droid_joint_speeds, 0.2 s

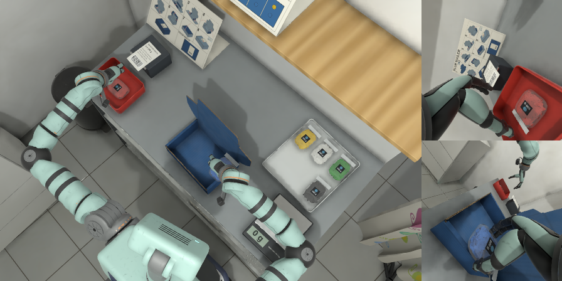R joints 90 27 -56 105 92 -84 28, 451 119 113, 22 -2 -98, 7 100 0, 59, tips 13 3 105, 18 75 106, 3 74 105. L joints -30 88 47 94 93 -63 9, 436 652 122, 3 38 -93, -100 1 -2, 76, tips 13 5 104, 18 -83 105, 3 -84 105. Torso joints 160. Base. Camera 195 -138 1511, 21 24 -95, 69 -73 -3

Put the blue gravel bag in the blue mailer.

[0.28, -0.66, -0.11, -0.80, -0.14, 0.12, -0.09, 0.45, 0.000, 0.000, 0.000, 0.000, 0.000, 0.000, 0.000, 0.000, 0.000, 0.00, 0.00, 0.00, 0.00, 0.00, 0.00, 0.00, 0.05, 0.000, 0.000, 0.000, 0.000, 0.000, 0.000, 0.000, 0.000, 0.000, 0.000, 0.000, 0.000, 0.00]
